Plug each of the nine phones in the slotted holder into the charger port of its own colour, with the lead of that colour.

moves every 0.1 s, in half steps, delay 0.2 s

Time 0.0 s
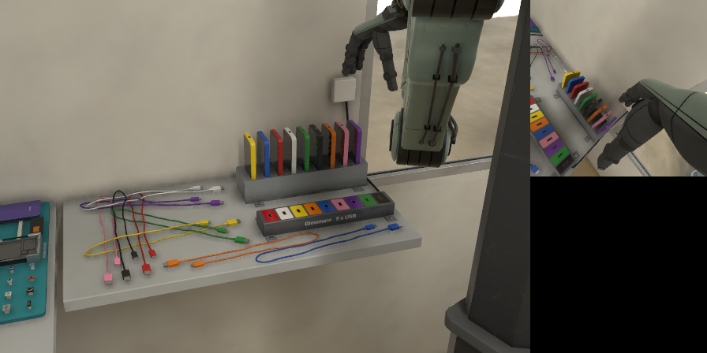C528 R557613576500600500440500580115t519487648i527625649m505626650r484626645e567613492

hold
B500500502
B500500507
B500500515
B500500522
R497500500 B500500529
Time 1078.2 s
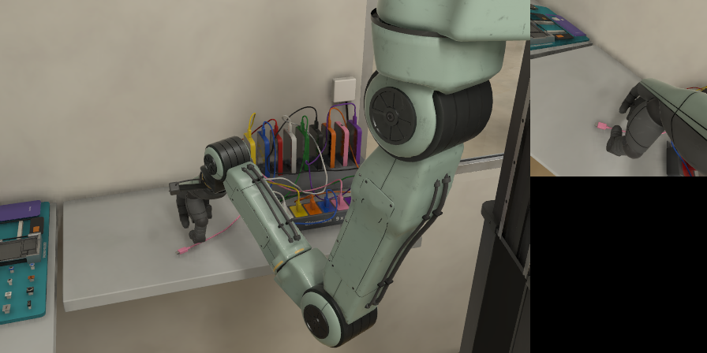C528 R458683522489599495458500591017t522531629i523582631m508552590r486549580e529665440

R500502500
R500506500500496500500t500501500i500497500
R501516499501490501500t500504500i501495500
R502530494500486500500i501495500
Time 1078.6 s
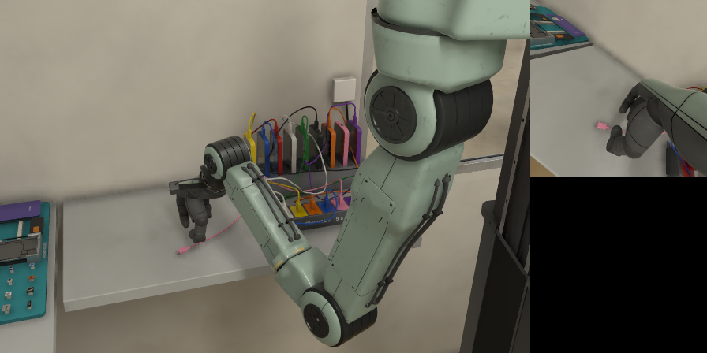C528 R458683522489599495458500591017t522531629i523582631m508552590r486549580e529664440

R502540491500484500500t500504500i501495500
R501540493499486501500i500496500
R500530497499492501500t500502500
R499516499t500502500
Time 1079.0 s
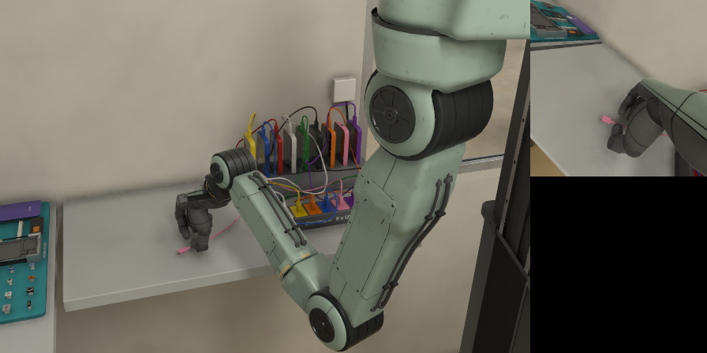C528 R459690521490599494448500585010t522535629i524576631m508552590r486549580e531665438

hold
Rt500505498i501493497m500500498r500500498
Rt501511495i502487494m500499496r500500496
Rt502513494i503487493
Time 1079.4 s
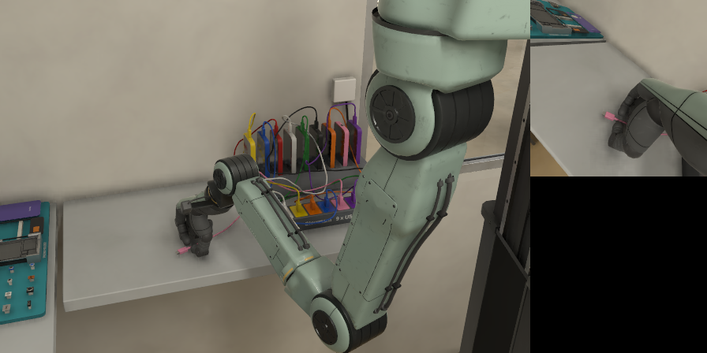C528 R459692521489599493446500584006t522537628i524574630m508552590r486549580e532666437

R500502500t502514494i503486494m500500496r500500496
Rt503520490i504482490m500500496r500500497
Rt502520489i502481489m500500496r500500497
Rt501519490i500484491m500500496r500501497
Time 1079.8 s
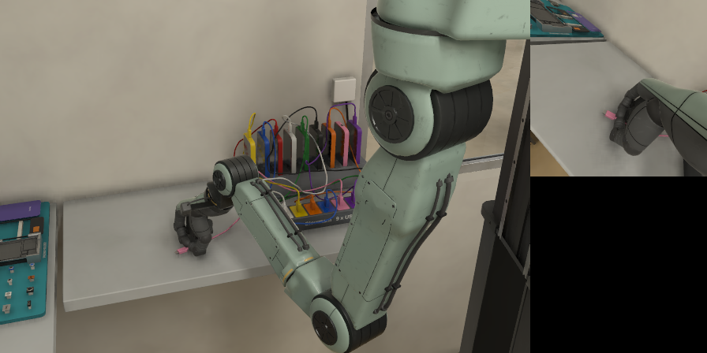C528 R458693521490599493446500584000t525546625i529563626m508552585r486549575e532666437

Rt502517491i502484491m500500496r500501497
Rt502516492i503485492m500500496r500501497
Rt502520489i503482489m500500497r500501497
Rt503523486i504479486m500501497r500501497
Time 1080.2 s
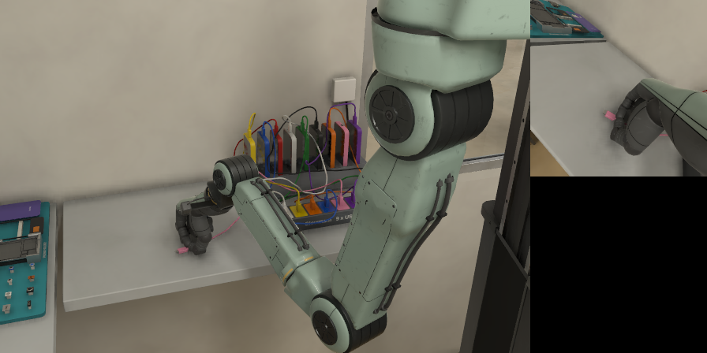C528 R458692521489599493446500584000t523547627i526562628m508552580r486550571e532666437

Rt504526483i505477483r500501498
Rt505528480i506475480m500502499r500501499
R500504500i506475480m500502499r500501499
R500496500
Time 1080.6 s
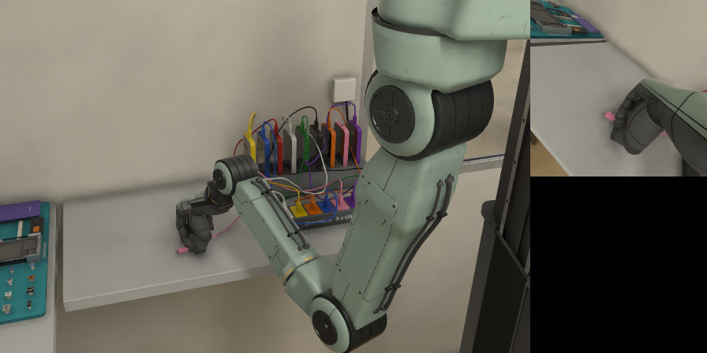C528 R458692521489599493446500584000t523547628i526561629m508553576r486551568e532666437

R500486500t505529480i506474480
R500474500t505528481i506476481
R500470500t504525484i505478484m500501498r500501498
R500482500t503522486i504481486m500501497
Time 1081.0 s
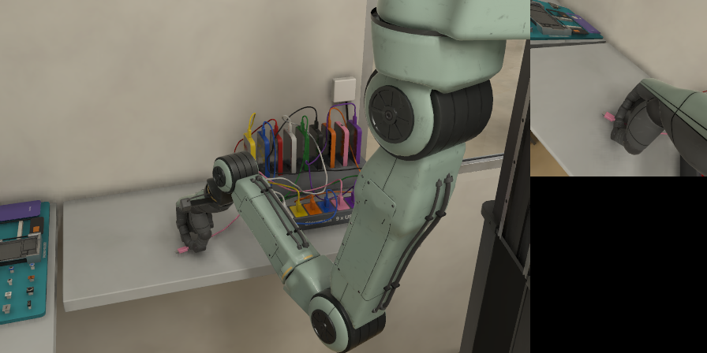C528 R458690521490599493446500584000t523547629i525561630m508554576r486552567e532665437

Rt502518489i503484489r500501498
Rt502516490i503486490m500499500r500501500
Rr500500501
Rm500499502
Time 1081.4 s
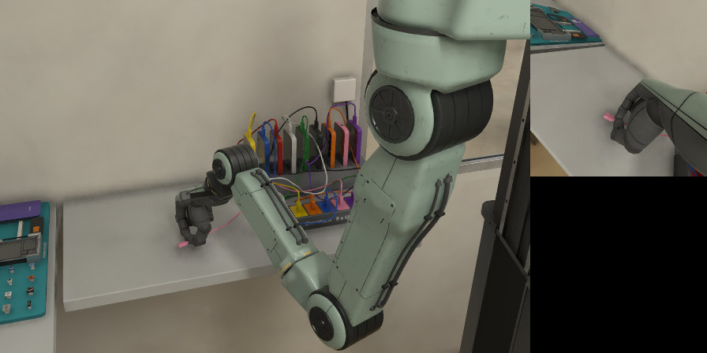C528 R459687521490599493446500584000t523547630i526561631m508555573r486552565e531665438

hold
R500494500501500499500r500499501
R501484501503500497500m500500501
R505468507504500493500
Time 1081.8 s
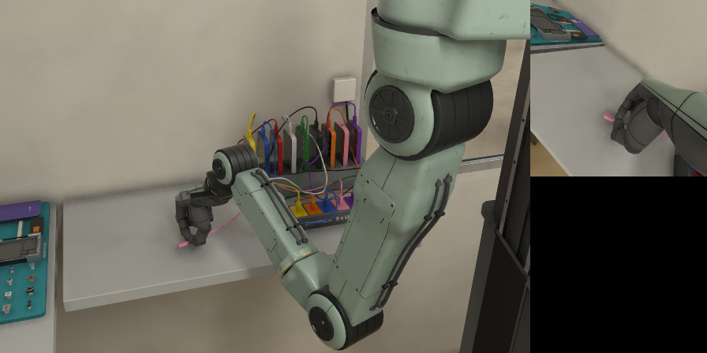C528 R459687521490599493446500584000t523547630i525561631m508554575r486552566e531665438

R514444518509502487500
R522422530513502482500t502517489i503485489
R531408544514502478500t502518489i503484489
R540402554515504474500t503521486i504481486
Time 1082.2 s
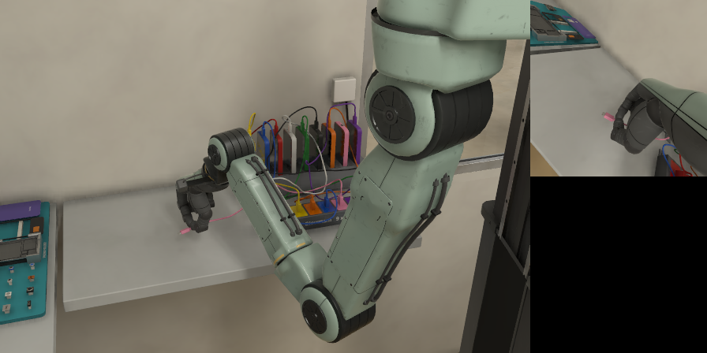C528 R461677524497600499447499585000t523547630i525561631m508554575r486552567e528664441

R550406561517504472500t504524484i505479484
R559410563518504473500t504527481i505476481
R567416563518504473500t505529478i506474478
R574424561517504472500t505531476i507473476
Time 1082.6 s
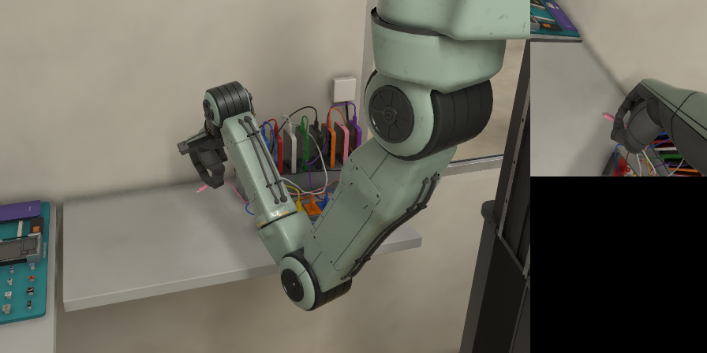C528 R472656537516598511449498586000t523547630i525561631m508554575r486552567e520658453

R583432560518504471500
R589442560520504472500t505531477
R593452561518504473500
R597462562518504473500
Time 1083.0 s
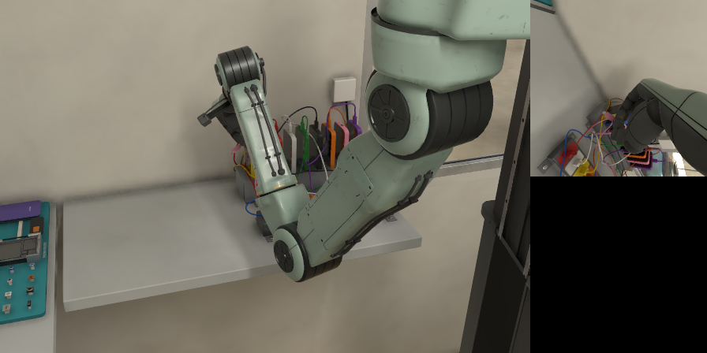C528 R490640551536590523451497587000t523548630i525561631m508554575r486552567e517652464

R603470562520504472500
R604476560520504472500
R604478560518504473500
R604480563518504473500
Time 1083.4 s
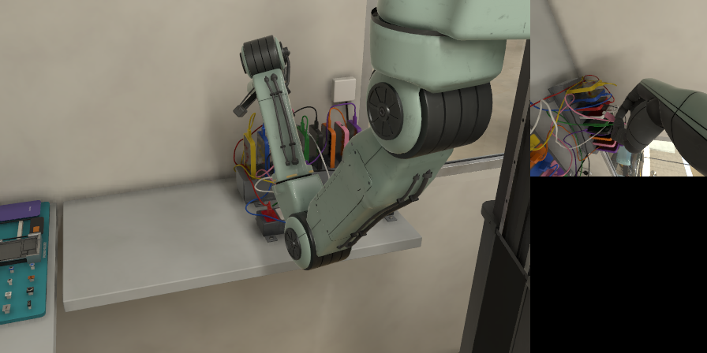C528 R513631565554578533453495588000t523548630i525561631m508554575r486552567e522650470

R595482571520504472500
R584490580521504473500
R567508587521502473500
R555526586518502473500
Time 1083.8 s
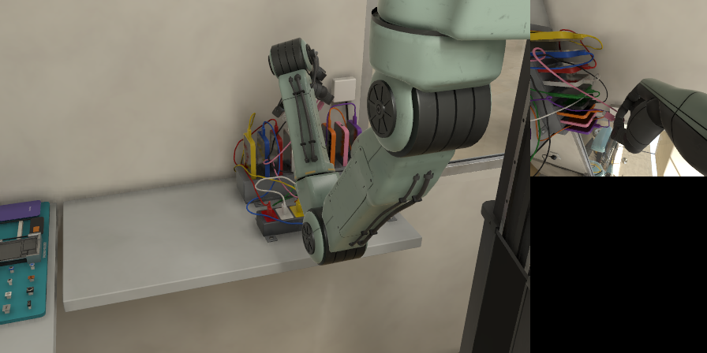C528 R536626580569560540455492589000t523548630i525561631m508554575r486552567e530650472

R538546571516502479500
R526556552513500485500
R513556530509500490500
R504546514505498494500
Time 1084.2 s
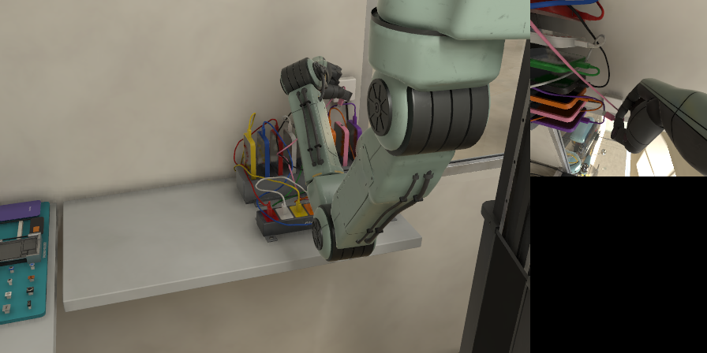C528 R547632598579542544456490589000t523548630i525561631m508554575r486552567e534649474

R499530504
R500516500t504527480i506476480m500500499r500501499
Rt503523484i505479484m500501497r500501498
Rt503520487i504482487
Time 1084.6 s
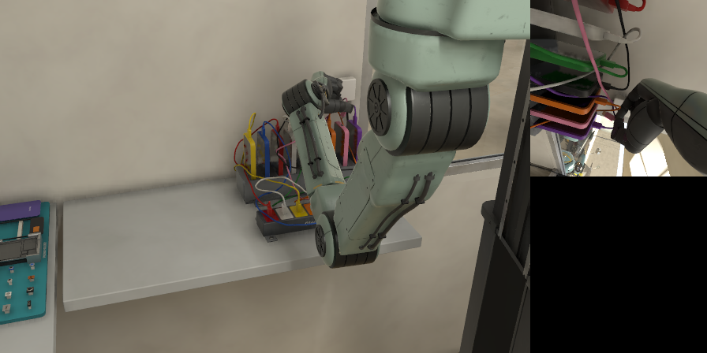C528 R549639601581538546455489589000t523548630i525561631m508554575r486552567e535651472

Rt502516490i503485490m500501499
Rm500500501r500500501
R500500500m500499502
hold
